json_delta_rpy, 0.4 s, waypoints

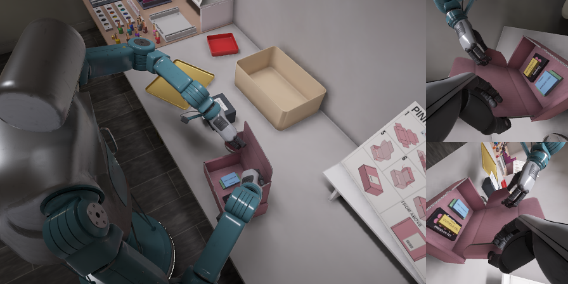R 528 -199 179, 50 -10 -86, 30 95 6, 12, tips 16 38 121, 21 61 122, 4 68 123. L 538 2 180, 50 5 -86, -19 98 -6, 34, tips 14 -21 125, 21 -70 126, 4 -70 125. Base. Camera 229 -534 1030, 22 53 -81, 93 -38 1

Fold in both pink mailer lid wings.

{"right": {"position": {"x": -2.0, "y": 1.6, "z": 0.1}, "rotation": {"roll": 0.6, "pitch": -0.2, "yaw": 6.7}, "grip": 0.00, "thumb": {"thumb_x": 1.2, "thumb_y": 7.4, "thumb_z": -2.2}, "index": {"index_x": 0.0, "index_y": -4.0, "index_z": -0.3}, "middle": {"middle_x": 0.0, "middle_y": -5.0, "middle_z": 0.0}}, "left": {"position": {"x": -2.2, "y": -0.1, "z": -0.9}, "rotation": {"roll": -0.6, "pitch": -0.2, "yaw": -6.4}, "grip": 0.03, "thumb": {"thumb_x": 2.3, "thumb_y": -22.3, "thumb_z": -5.6}, "index": {"index_x": 0.0, "index_y": 11.7, "index_z": -2.8}, "middle": {"middle_x": 0.0, "middle_y": 5.3, "middle_z": -2.2}}, "base": {"forward": 0.1, "left": -0.2, "turn_left": 0.0}}
